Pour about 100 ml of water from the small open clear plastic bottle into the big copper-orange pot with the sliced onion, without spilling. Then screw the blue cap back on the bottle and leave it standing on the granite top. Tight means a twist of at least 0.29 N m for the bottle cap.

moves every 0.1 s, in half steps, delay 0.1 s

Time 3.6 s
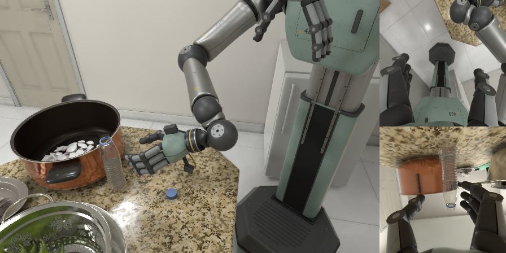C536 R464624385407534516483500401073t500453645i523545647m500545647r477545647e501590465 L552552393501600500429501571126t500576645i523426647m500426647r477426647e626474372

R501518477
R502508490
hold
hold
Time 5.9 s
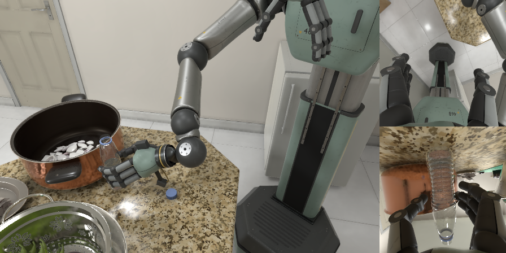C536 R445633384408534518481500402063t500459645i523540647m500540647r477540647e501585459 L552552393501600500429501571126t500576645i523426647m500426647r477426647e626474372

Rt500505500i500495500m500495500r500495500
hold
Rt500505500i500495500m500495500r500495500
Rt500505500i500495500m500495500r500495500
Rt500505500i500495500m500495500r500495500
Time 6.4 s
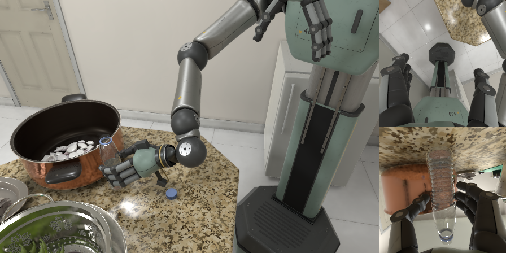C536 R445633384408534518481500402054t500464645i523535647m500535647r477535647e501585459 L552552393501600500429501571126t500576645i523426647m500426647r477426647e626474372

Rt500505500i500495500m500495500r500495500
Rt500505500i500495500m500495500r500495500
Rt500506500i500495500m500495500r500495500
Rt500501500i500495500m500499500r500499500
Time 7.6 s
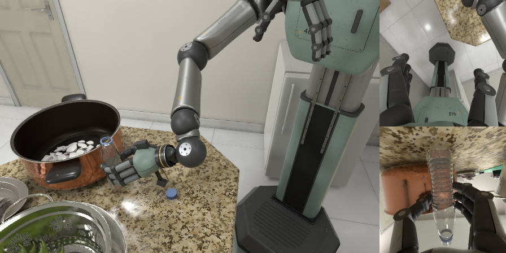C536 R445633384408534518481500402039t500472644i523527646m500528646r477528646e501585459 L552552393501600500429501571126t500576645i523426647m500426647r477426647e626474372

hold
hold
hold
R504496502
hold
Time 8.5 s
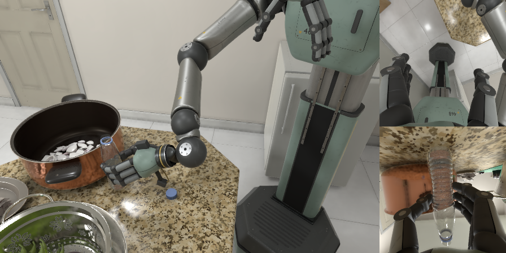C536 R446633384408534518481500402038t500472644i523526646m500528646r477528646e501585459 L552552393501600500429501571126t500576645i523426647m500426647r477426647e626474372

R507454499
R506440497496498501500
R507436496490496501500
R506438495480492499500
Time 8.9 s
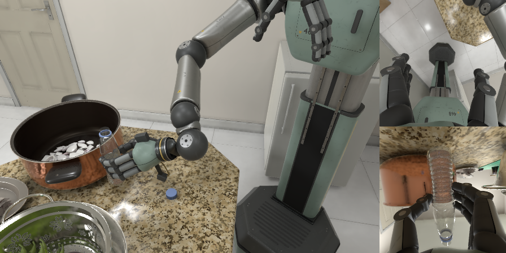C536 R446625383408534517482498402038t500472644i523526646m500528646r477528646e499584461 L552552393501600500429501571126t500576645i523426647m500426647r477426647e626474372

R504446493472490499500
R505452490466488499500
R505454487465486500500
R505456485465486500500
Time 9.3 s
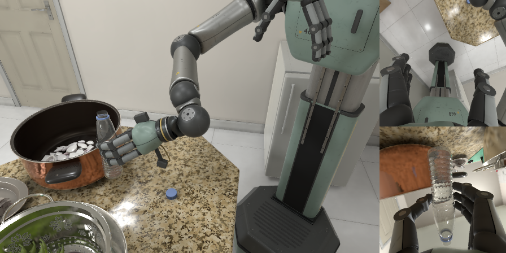C536 R447613381407538503489479403038t500472644i523526646m500528646r477528646e495581468 L552552393501600500429501571126t500576645i523426647m500426647r477426647e626474372

R503456483463486499500
R498458483463486499500
R488462484465486500500
R475470491465486500500
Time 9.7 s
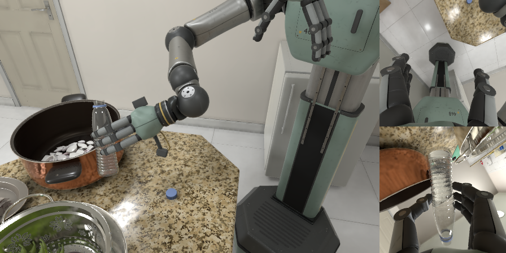C536 R447604377408536483498453412038t500472644i523526646m500528646r477528646e490577476 L552552393501600500429501571126t500576645i523426647m500426647r477426647e626474372

R463482499463486499500
R459492506465488497500
R457498510465488497500
R460504513463488496500
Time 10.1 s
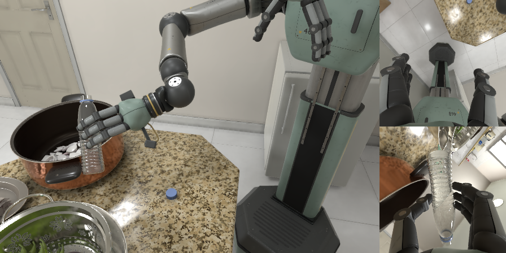C536 R439600375411530465505431428038t500472644i523526646m500528646r477528646e485568485 L552552393501600500429501571126t500576645i523426647m500426647r477426647e626474372

R458506514463488496500
R458508514463488496500
R460508516465488497500
R458510517465490497500
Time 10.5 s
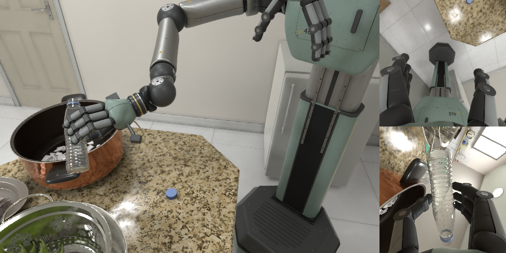C536 R429602378416522450507414450038t500472644i523526646m500528646r477528646e483563493 L552552393501600500429501571126t500576645i523426647m500426647r477426647e626474372

R458508514468490498500
R463508513477494499500e504510504
R468506513489496500500
R486500505496498501500
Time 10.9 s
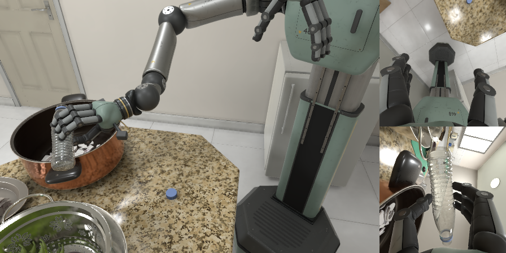C536 R420604381420511441508405471038t500472644i523526646m500528646r477528646e484566497 L552552393501600500429501571126t500576645i523426647m500426647r477426647e626474372

R497498503
hold
hold
hold
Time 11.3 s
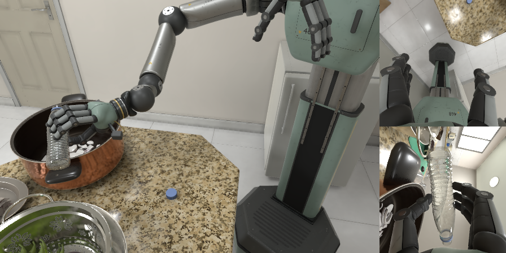C536 R417605382421510440509404473038t500472644i523526646m500528646r477528646e484566497 L552552393501600500429501571126t500576645i523426647m500426647r477426647e626474372

hold
hold
hold
hold
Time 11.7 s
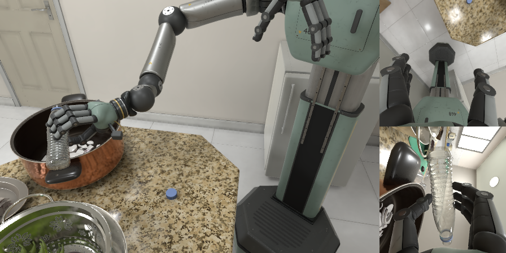C536 R417605382420510440509404473038t500472644i523526646m500528646r477528646e484566497 L552552393501600500429501571126t500576645i523426647m500426647r477426647e626474372

hold
hold
hold
hold
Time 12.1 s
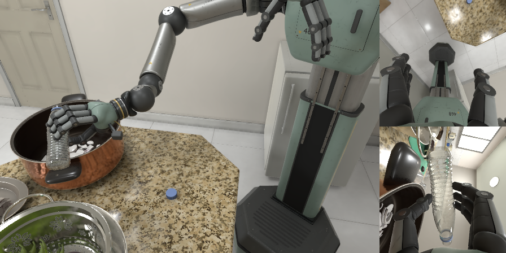C536 R417605382420510440509404473038t500472644i523526646m500528646r477528646e484566497 L552552393501600500429501571126t500576645i523426647m500426647r477426647e626474372

hold
hold
hold
hold
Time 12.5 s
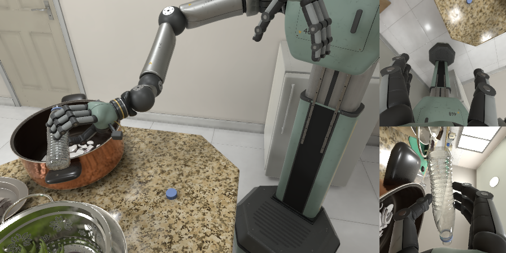C536 R417605382420510440509404473038t500472644i523526646m500528646r477528646e484566497 L552552393501600500429501571126t500576645i523426647m500426647r477426647e626474372

hold
hold
hold
R504498499493500498500
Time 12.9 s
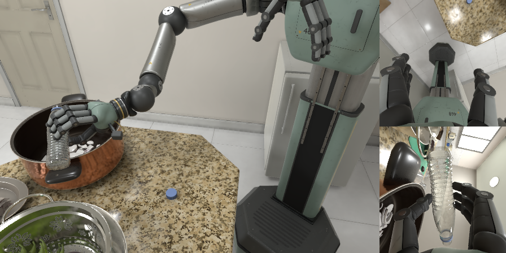C536 R417605382420510440509404473038t500472644i523526646m500528646r477528646e484566497 L552552393501600500429501571126t500576645i523426647m500426647r477426647e626474372

R504498499487500495500
R506496497485500495500
R504494499486500497500
R504496499487500498500
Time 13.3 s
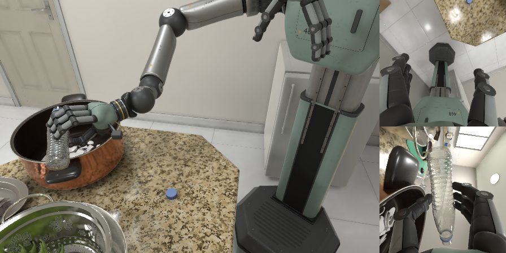C536 R417605381421508440506402480038t500472644i523526646m500528646r477528646e484568497 L552552393501600500429501571126t500576645i523426647m500426647r477426647e626474372

R504496499489500497500
R504496499490500498500
R504496499492500497500
R504498499493500498500
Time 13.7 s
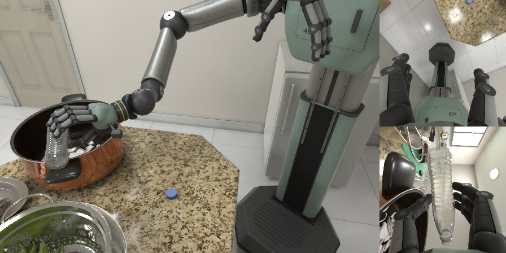C536 R417605381421504439504401488038t500472644i523526646m500528646r477528646e485570496 L552552393501600500429501571126t500576645i523426647m500426647r477426647e626474372

R504498499493500498500
R504498499493500498500
R503494500494500500500
R504494502496500498500
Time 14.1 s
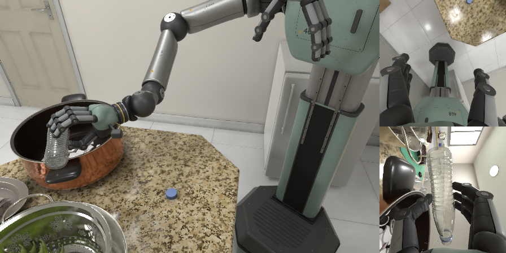C536 R418605380421503439502400493038t500472644i523526646m500528646r477528646e485572495 L552552393501600500429501571126t500576645i523426647m500426647r477426647e626474372

R504496502496500498500
R503496500496500498500
R503498500496500498500
R503498500497500500500
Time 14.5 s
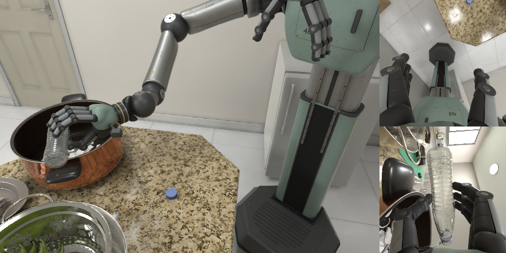C536 R418605381421502439501400497038t500472644i523526646m500528646r477528646e486572495 L552552393501600500429501571126t500576645i523426647m500426647r477426647e626474372

R504496502496500501500
R504496502
R503498500497500500500
R503496500496500498500
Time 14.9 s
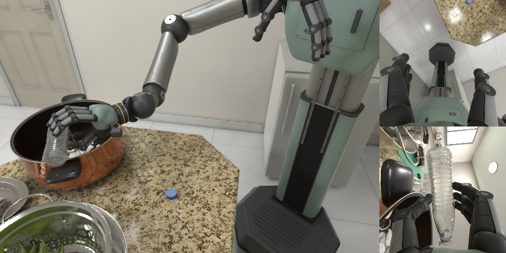C536 R418605381421500439500400499038t500472644i523526646m500528646r477528646e486573495 L552552393501600500429501571126t500576645i523426647m500426647r477426647e626474372

hold
R506496500497500500500
R504496499497500500500
R503496500497500500500
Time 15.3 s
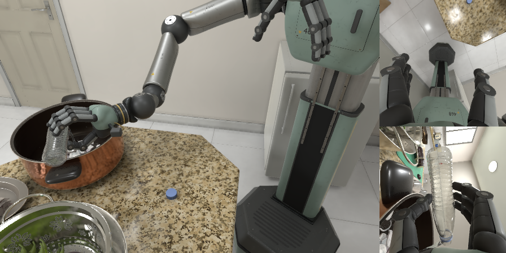C536 R418605381421499439500400502038t500472644i523526646m500528646r477528646e486573495 L552552393501600500429501571126t500576645i523426647m500426647r477426647e626474372

R503496500497500500500
R504498502497500500500e499496493
R506496500497500500500
R503494500499500499500
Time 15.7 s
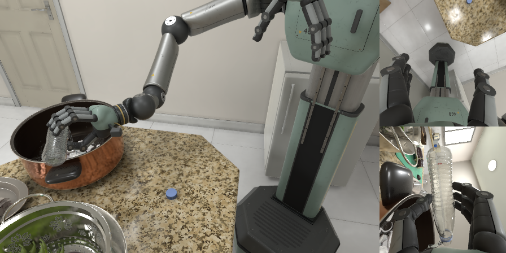C536 R418605381421498439499400504038t500472644i523526646m500528646r477528646e486573494 L552552393501600500429501571126t500576645i523426647m500426647r477426647e626474372

R504498499499500499500
R504498502497500500500
hold
hold
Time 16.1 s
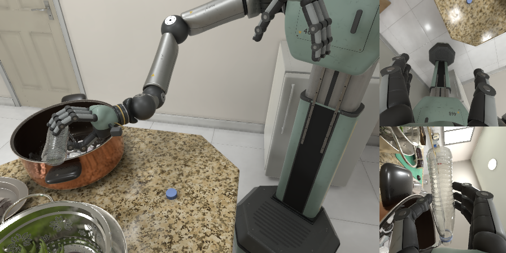C536 R418605381421498439498400506038t500472644i523526646m500528646r477528646e486573494 L552552393501600500429501571126t500576645i523426647m500426647r477426647e626474372

R503496500
hold
hold
hold
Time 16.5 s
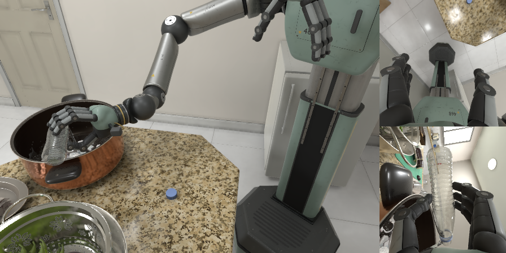C536 R417605381421498439498400506038t500472644i523526646m500528646r477528646e486573494 L552552393501600500429501571126t500576645i523426647m500426647r477426647e626474372

hold
hold
hold
hold
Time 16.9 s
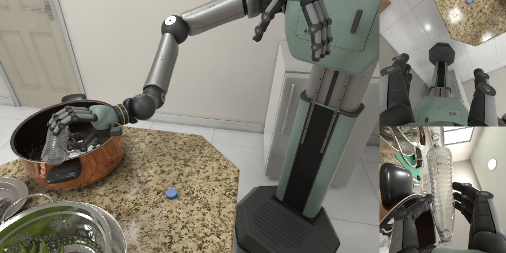C536 R417605381421498439498400506038t500472644i523526646m500528646r477528646e486573494 L552552393501600500429501571126t500576645i523426647m500426647r477426647e626474372

hold
R504496499504500502500
R504496499511500503500
R504496502520500506500
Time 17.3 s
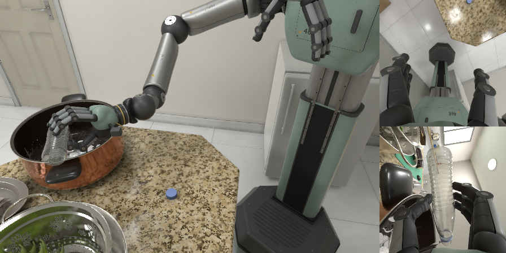C536 R418605381421498439499400505038t500472644i523526646m500528646r477528646e486573494 L552552393501600500429501571126t500576645i523426647m500426647r477426647e626474372

R503498503525500506500
R501496504531500510500
R501496504534500510500
R501496504531500510500
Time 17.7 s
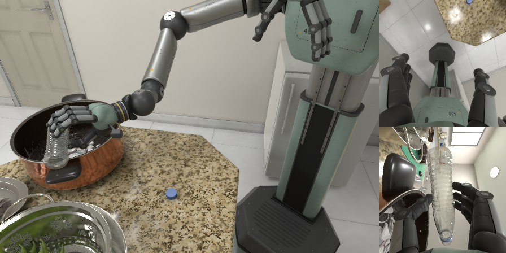C536 R417605381421505439504401487038t500472644i523526646m500528646r477528646e485570496 L552552393501600500429501571126t500576645i523426647m500426647r477426647e626474372

R503496506527500508500
R503496506521500505500
R501496504515500505500
hold
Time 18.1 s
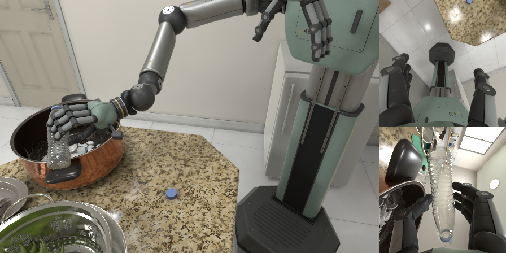C536 R417605382420513441510406467038t500472644i523526646m500528646r477528646e484566498 L552552393501600500429501571126t500576645i523426647m500426647r477426647e626474372

hold
hold
hold
hold
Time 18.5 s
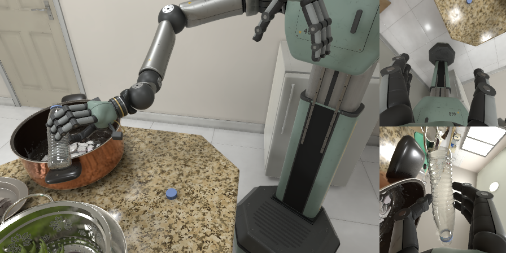C536 R417605382420514441511408463038t500472644i523526646m500528646r477528646e484565498 L552552393501600500429501571126t500576645i523426647m500426647r477426647e626474372

R504496499
hold
hold
hold
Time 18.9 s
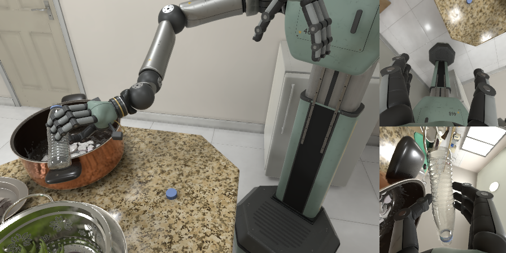C536 R417605382420514441511408464038t500472644i523526646m500528646r477528646e484565498 L552552393501600500429501571126t500576645i523426647m500426647r477426647e626474372

hold
hold
hold
hold
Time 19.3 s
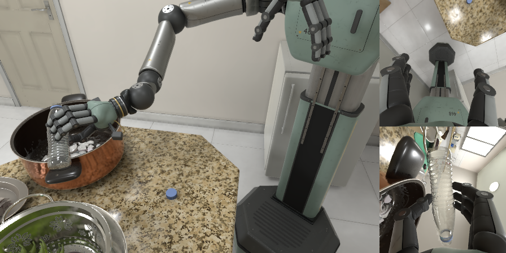C536 R417605382420514441511408464038t500472644i523526646m500528646r477528646e484565498 L552552393501600500429501571126t500576645i523426647m500426647r477426647e626474372

hold
hold
hold
hold
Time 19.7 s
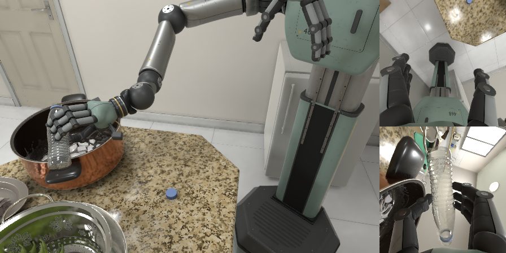C536 R417605382420514441511408464038t500472644i523526646m500528646r477528646e484565498 L552552393501600500429501571126t500576645i523426647m500426647r477426647e626474372

hold
hold
hold
hold
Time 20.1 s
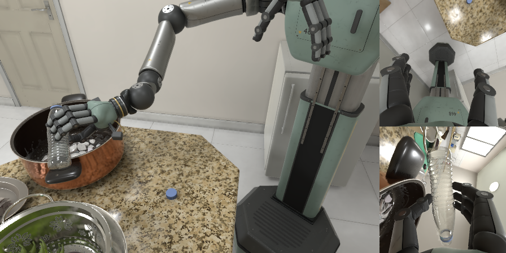C536 R417605382420514441511408464038t500472644i523526646m500528646r477528646e484565498 L552552393501600500429501571126t500576645i523426647m500426647r477426647e626474372

hold
hold
hold
hold
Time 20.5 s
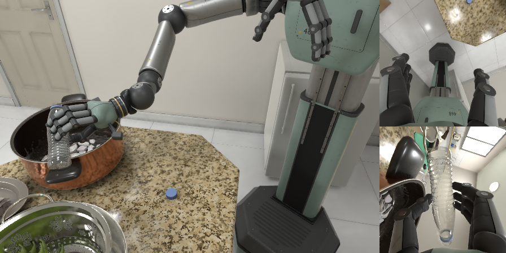C536 R417605382420514441511408464038t500472644i523526646m500528646r477528646e484565498 L552552393501600500429501571126t500576645i523426647m500426647r477426647e626474372

hold
hold
hold
hold
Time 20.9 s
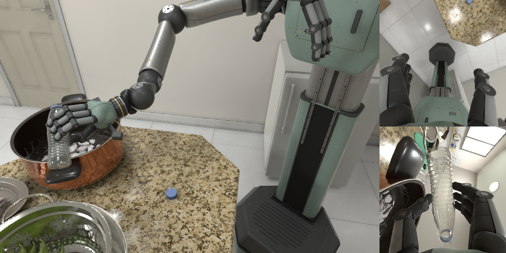C536 R417605382420514441511408464038t500472644i523526646m500528646r477528646e484565498 L552552393501600500429501571126t500576645i523426647m500426647r477426647e626474372

hold
hold
hold
hold
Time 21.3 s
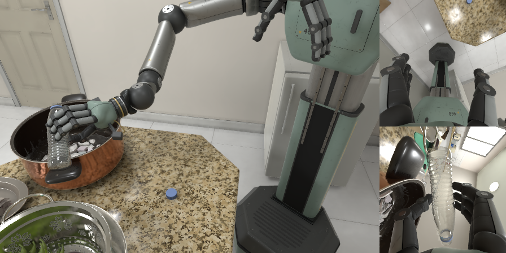C536 R417605382420514441511408464038t500472644i523526646m500528646r477528646e484565498 L552552393501600500429501571126t500576645i523426647m500426647r477426647e626474372

hold
hold
hold
hold
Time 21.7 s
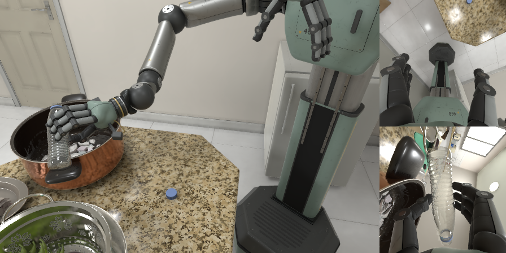C536 R417605382420514441511408464038t500472644i523526646m500528646r477528646e484565498 L552552393501600500429501571126t500576645i523426647m500426647r477426647e626474372

hold
hold
hold
hold
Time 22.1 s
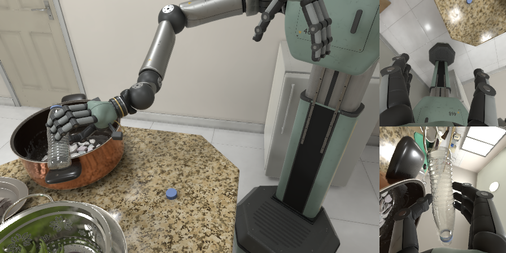C536 R417605382420514441511408464038t500472644i523526646m500528646r477528646e484565498 L552552393501600500429501571126t500576645i523426647m500426647r477426647e626474372

hold
hold
hold
hold
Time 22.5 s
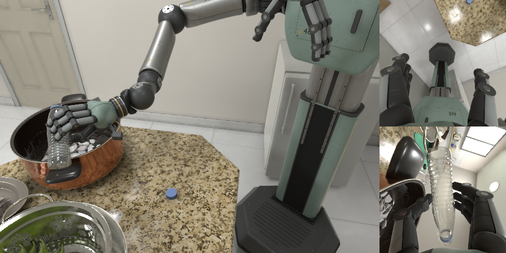C536 R417605382420514441511408464038t500472644i523526646m500528646r477528646e484565498 L552552393501600500429501571126t500576645i523426647m500426647r477426647e626474372

hold
hold
hold
hold
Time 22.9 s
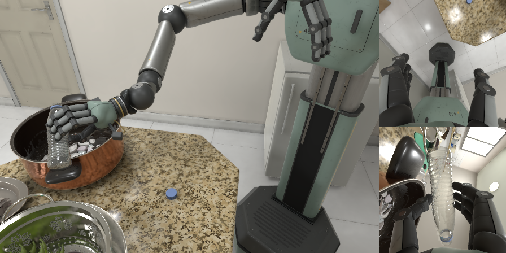C536 R417605382420514441511408464038t500472644i523526646m500528646r477528646e484565498 L552552393501600500429501571126t500576645i523426647m500426647r477426647e626474372

hold
hold
hold
hold
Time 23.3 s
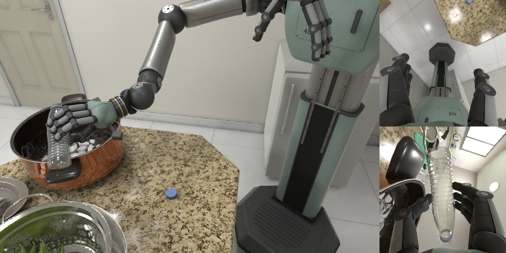C536 R417605382420514441511408464038t500472644i523526646m500528646r477528646e484565498 L552552393501600500429501571126t500576645i523426647m500426647r477426647e626474372

hold
hold
hold
hold
